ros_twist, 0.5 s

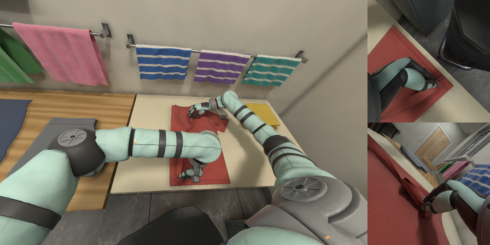R 551 -311 769, 16 40 -90, 36 83 43, 0, tips 13 34 105, 17 46 105, 3 40 106. L 292 -137 770, 19 67 -72, 31 65 69, 0, tips 13 -33 105, 19 -43 106, 4 -41 105. Base. Head -26 39. Camera 193 -40 1264, 53 -34 -78, -42 -90 10

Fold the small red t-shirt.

right_twist: {linear: {x: 0.007, y: 0.017, z: -0.006}, angular: {x: -0.05, y: 0.01, z: 0.00}}
right_gripper: {position: 0.000}
right_thumb: {thumb_x: 0.000, thumb_y: 0.000, thumb_z: 0.000}
right_index: {index_x: 0.000, index_y: 0.000, index_z: 0.000}
right_middle: {middle_x: 0.000, middle_y: 0.000, middle_z: 0.000}
left_twist: {linear: {x: 0.002, y: 0.006, z: -0.003}, angular: {x: -0.11, y: 0.02, z: 0.01}}
left_gripper: {position: 0.000}
left_thumb: {thumb_x: 0.000, thumb_y: 0.000, thumb_z: 0.000}
left_index: {index_x: 0.000, index_y: 0.000, index_z: 0.000}
left_middle: {middle_x: 0.000, middle_y: 0.000, middle_z: 0.000}
cmd_vel: {linear: {x: 0.000, y: 0.000}, angular: {z: 0.000}}
head: {pan: 0.00, tilt: 0.00}
